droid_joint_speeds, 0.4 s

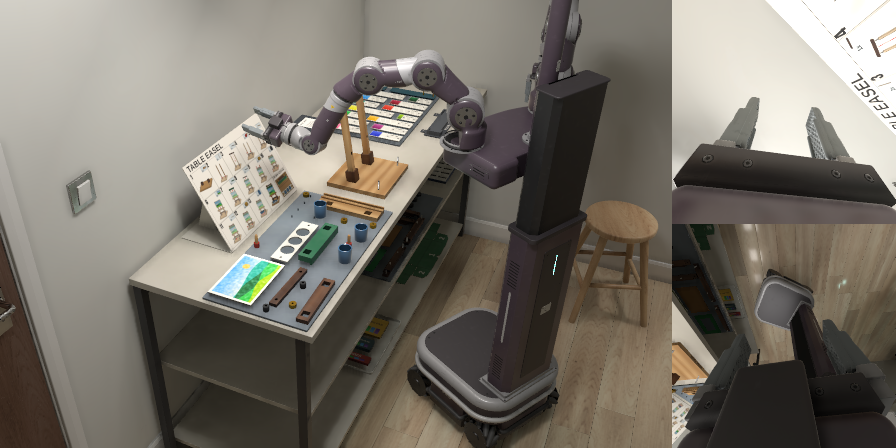R joints 47 6 25 123 0 34 7, 227 -364 1066, -11 12 -99, -81 -58 2, 94. L joints 47 46 40 65 -22 -70 40, 556 608 1132, 89 44 12, -33 81 -49, 60. Torso joints 819. Base. Camera -1257 1584 2112, 68 -48 -56, -58 -81 0

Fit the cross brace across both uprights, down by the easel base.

[0.00, 0.00, 0.00, 0.00, 0.00, 0.00, 0.00, 0.00, 0.08, 0.04, 0.02, 0.03, 0.27, -0.01, 0.42, 0.36, 0.000, 0.000, 0.000, 0.000]
